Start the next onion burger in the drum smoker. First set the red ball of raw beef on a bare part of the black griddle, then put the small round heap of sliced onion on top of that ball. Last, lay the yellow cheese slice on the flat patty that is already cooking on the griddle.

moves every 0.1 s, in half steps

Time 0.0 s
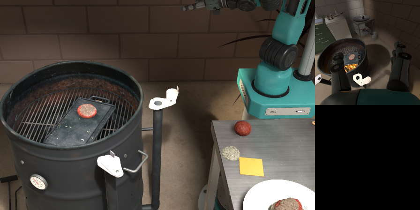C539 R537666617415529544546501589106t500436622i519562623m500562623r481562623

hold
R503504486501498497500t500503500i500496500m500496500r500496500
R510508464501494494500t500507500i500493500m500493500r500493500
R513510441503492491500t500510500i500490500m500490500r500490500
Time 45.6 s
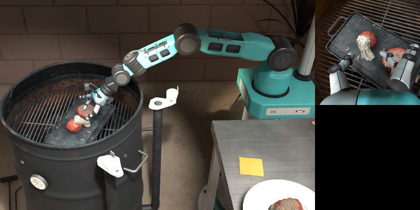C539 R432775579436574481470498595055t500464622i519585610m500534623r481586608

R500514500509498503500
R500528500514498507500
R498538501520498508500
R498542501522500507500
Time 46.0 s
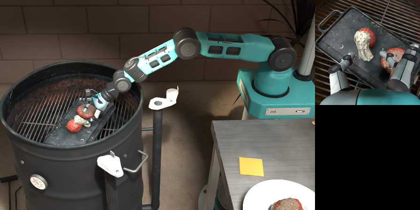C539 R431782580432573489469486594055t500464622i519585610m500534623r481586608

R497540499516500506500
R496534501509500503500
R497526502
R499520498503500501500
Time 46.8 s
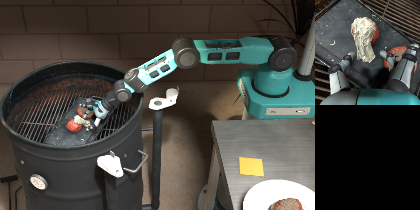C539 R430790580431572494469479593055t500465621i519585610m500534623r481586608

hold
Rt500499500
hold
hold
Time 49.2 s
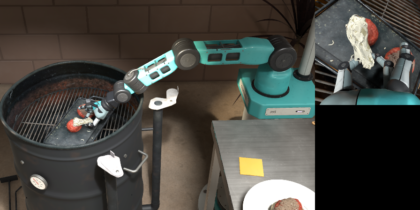C539 R430790580430572496469475592001t500490620i519571619m500506620r481574617

Ri500496502r500494503
Rt500508497i500496502m500489495r500494503
hold
Rr500496502
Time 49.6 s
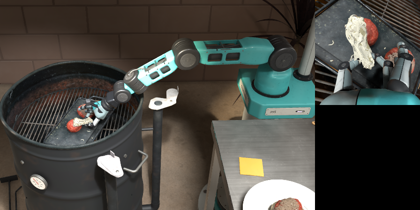C539 R430790580430572496469475592001t500490620i519567621m500506621r481568620

R499496498494506499500i500498501r500497502
R501490497487514499500m500490496
R501488497483518500500t500507497m500491496r500498501
R499488498482518498500t500506498m500492497
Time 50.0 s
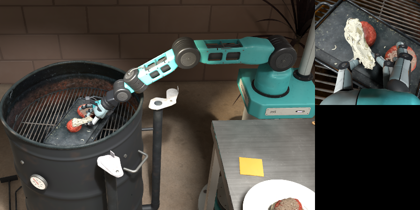C539 R430788579430572496479484596001t500490620i519566622m500506621r481566622

R499486498482516498500i500499500m500493497
R498486497480516499500t500505498
R498486497480516499500m500495498
R498486497483514500500t500503499i500502499m500496499r500502499
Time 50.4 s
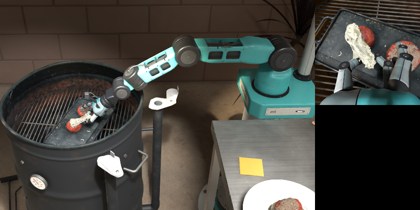C539 R430785579431572495489497599001t500490621i519565622m500506621r481565622

R498490497487512499500t500502499i500504498m500498499r500504498
R499494498490508499500t500502500i500506497m500498500r500506497
R499496498494504499500t500501500i500507496m500499500r500507496
R500498500497502499500i500508496m500499500r500507496
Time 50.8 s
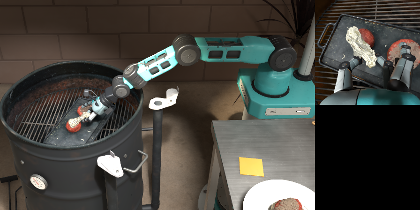C539 R429783578431572494496505600003t500490621i519571619m500507622r481572619

Ri500508496m500499500r500507496
Ri500507496r500507496
Rt500500501i500505496m500499500r500506496
R498494501501496502500i500504497m500499500r500505497
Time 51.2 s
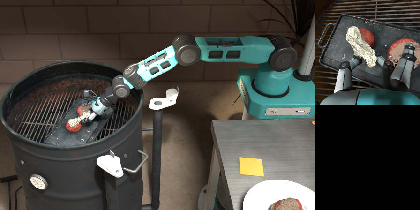C539 R429783578431572493496505600004t500490622i519579614m500508623r481579614

R497486502499492503500i500504497r500504497
R494482506499488503500t500501500
R494484509499482503500i500502498
R493488512499478506500i500502498r500502499
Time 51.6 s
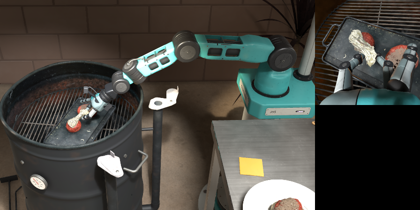C539 R428780579430570487487505599004t500489622i519583612m500508623r481582612

R492492513499478506500
R491496511499478506500i500501499
R491496511499478506500r500501499
R489498512498478504500
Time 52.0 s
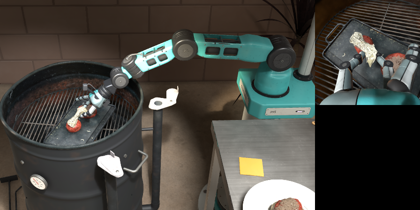C539 R426779582431567474469505595004t500489622i519584610m500508623r481583612

R488500511498478504500
R488500511499478506500
R490500509499480506500
R490500507498484504500
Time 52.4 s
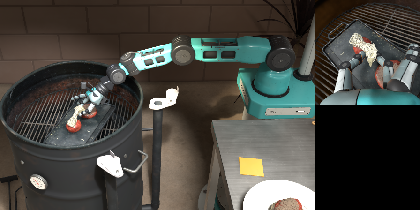C539 R424779583433565463455504589004t500489622i519584610m500508623r481583612

R494500506499490503500
R498500504500494500500
hold
hold
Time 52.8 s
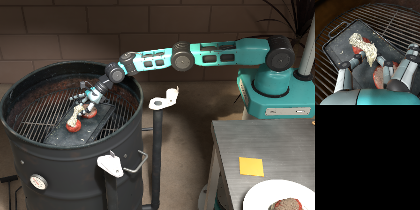C539 R423779584435565460451504587004t500489622i519584610m500508623r481583612

hold
hold
R499502496
R497504492
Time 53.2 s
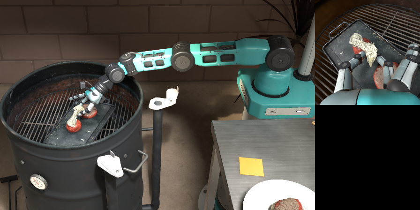C539 R423779584435564460451504587004t500489622i519584610m500508623r481583612

R497506488
R498506489
R498506489
R500508493
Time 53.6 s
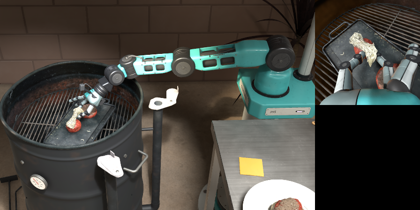C539 R423780581435564461451504587004t500489622i519584610m500508623r481583612

R501504494
hold
hold
R499500498501500502500
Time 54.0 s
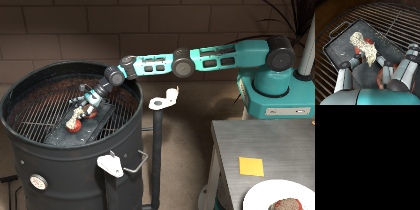C539 R423781581435564460451504587004t500489622i519584610m500508623r481583612

hold
R500500500
hold
R500504500498502501500
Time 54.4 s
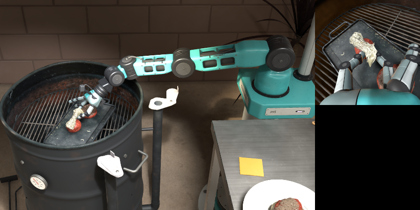C539 R422781581434564461451504587004t500489622i519584610m500508623r481583612

R499508498498504504500
R501510497496504505500
R501506497496504505500
R501506497498504504500
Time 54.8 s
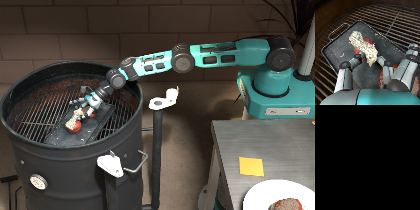C539 R422783580431561461454505588004t500489622i519584610m500508623r481583612

hold
hold
hold
hold
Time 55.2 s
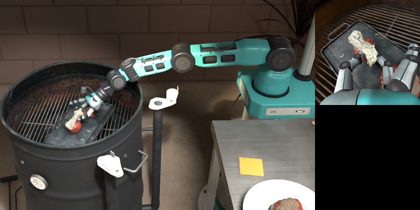C539 R422783580431561461454504589004t500489622i519584610m500508623r481583612

Rt500499500m500501500r500503497
Rt500488501i500501499m500512501
Rt500477500i500502498m500524500
Rt500475500m500526500r500502498
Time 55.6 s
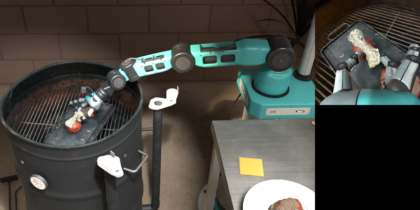C539 R422783580431561461454504589031t500477623i519585609m500523624r481582612

Rt500481499r500502498
Rr500502498
Rr500502498
Rr500502498
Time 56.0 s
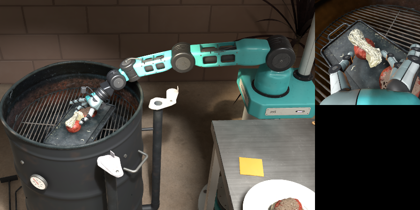C539 R422783580431561461454504589058t500463622i519586608m500536624r481581613

hold
hold
R499500503t500496500m500503500r500504497
R499498506
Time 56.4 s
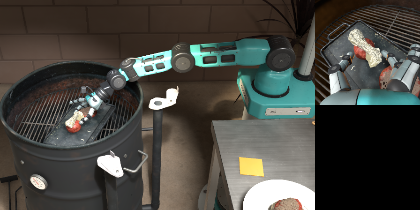C539 R422783580431561461454504589060t500462622i519586608m500537624r481580614

R500494507t500497500
R501490509r500503497
R504482509r500503497
R507476510r500503497
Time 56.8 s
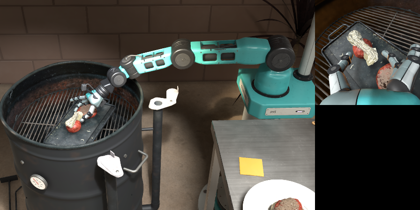C539 R423780582431560461454504589065t500459622i519586608m500539623r481583612

R508468509
R511464505500500500500
R509458503
R509454503
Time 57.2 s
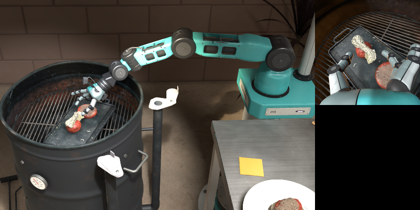C539 R425772584430560461454504589065t500459622i519586608m500539623r481583611

R516444499500498500500
R528434491500494500500
R546436476502486499500
R565440461503480501500
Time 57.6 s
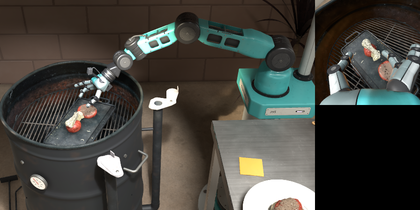C539 R433758580433560457448503585065t500459622i519586608m500539623r481583611

R577450450504476499500
R583456444504474499500
R584464441503472498500
R584466441502472499500
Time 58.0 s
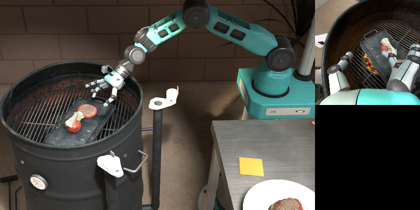C539 R451749568442562446433501574065t500459622i519586608m500539623r481583611

R585470443503472501500
R585474443504472499500
R588478441504470499500
R589482442503470501500
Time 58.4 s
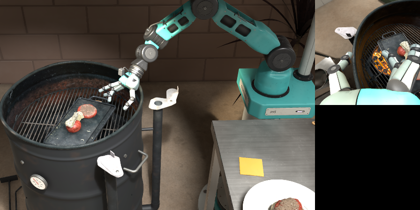C539 R470744556454563437419499558065t500459622i519586608m500539623r481583611

R589484442503472501500
R591486441504472499500
R590488444504470499500
R592488443503470501500
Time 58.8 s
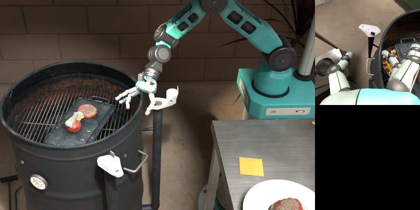C539 R490741543468565431408497540065t500459622i519586608m500539623r481583611

R589490442503472501500
R591490441503470501500
R587492444504470502500
R590492444504472502500
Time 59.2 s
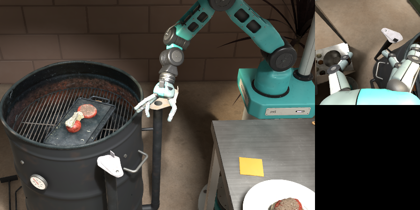C539 R507739533481566427402495521065t500459622i519586608m500539623r481583611

R591490441501472502500
R589490442501472502500
R589494442503472501500
R591496441504472502500
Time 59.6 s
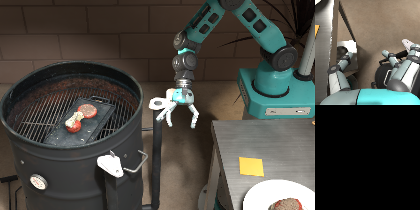C539 R530737519497567426400493498065t500459622i519586608m500539623r481583611

R591498441502474503500
R592500443501474502500
R590504444501476502500
R592506440501476502500
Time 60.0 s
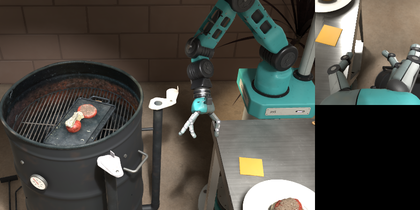C539 R550738506509568427403491480065t500459622i519586608m500539623r481583611

R592510440501478502500
R587512444501480502500
R580512451501482502500
R572512456501484502500
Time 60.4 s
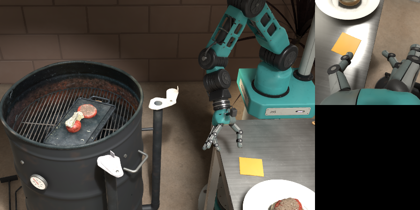C539 R568740495519569430407490466065t500459622i519586608m500539623r481583611

R558512464501488502500
R545510470500490500500
R523504484
hold
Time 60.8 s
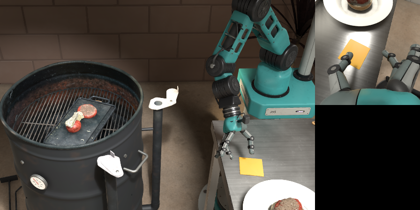C539 R576742490522569431409490460065t500459622i519586608m500539623r481583611

hold
hold
R502516496t500502500m500497500
R503532493t500506500m500494500
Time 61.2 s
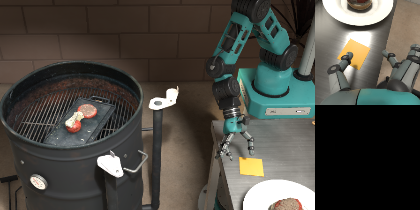C539 R577744489522569431409490460063t500460622i519586608m500538623r481583611

R504538492t500509500m500490500
R503536491t500509500m500495500
R503530493m500495500
R501524494t500500499i500500501m500493499r500503497
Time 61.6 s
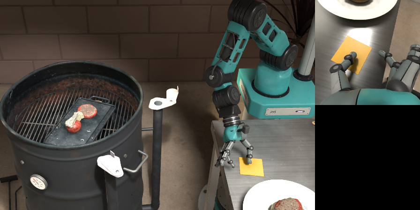C539 R577751488522569431409490460049t500468622i519586608m500531624r481583611

R502516496t500503499i500498502m500487498r500501499
R502512496t500502500i500500501m500499500r500503497
R497506499r500502498
R490502499r500502498
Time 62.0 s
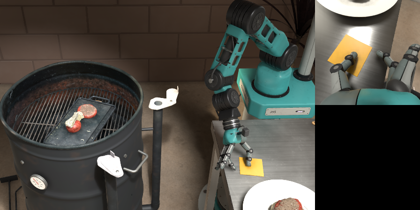C539 R577753487522569431409490460042t500469622i519585609m500527623r481582612

R466500499m500503500
R443502497502502499500i500502498r500502498
R445504501505510489500
R463506503507520478500
